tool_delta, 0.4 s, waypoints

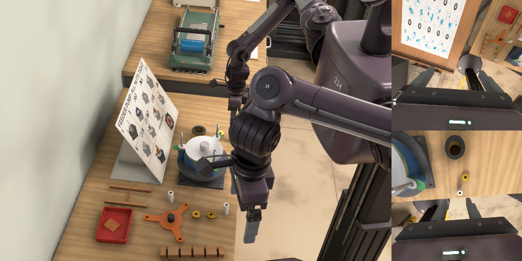R 185 1111 1345, 1 100 0, 11 0 99, 44. L 118 703 561, 0 100 0, -14 0 99, 110. Base. Camera 1245, 2 66 75, 100 -4 0

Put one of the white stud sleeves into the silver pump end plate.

R493512568500501500500 L501500500500500500500 B500500500
